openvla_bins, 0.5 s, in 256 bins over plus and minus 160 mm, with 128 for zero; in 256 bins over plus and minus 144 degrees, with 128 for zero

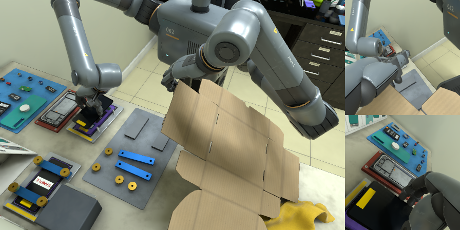R -303 -25 816, -5 63 78, -89 -38 25, 58, tips 17 11 124, 27 86 125, 6 86 124, -14 43 56. L 54 -75 584, 17 53 83, 88 30 -37, 0, tips 67 -95 79, 27 -81 105, 6 -85 111, -16 -78 106. Camera 1516, 5 -64 -77

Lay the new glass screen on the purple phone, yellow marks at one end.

128 131 131 128 128 128 115 128 128 128 128 128 128 128 128 128 128 128 128 128 128 128 128 128 128 0 128 128 128 128 128 128 128 128 128 128 127 128
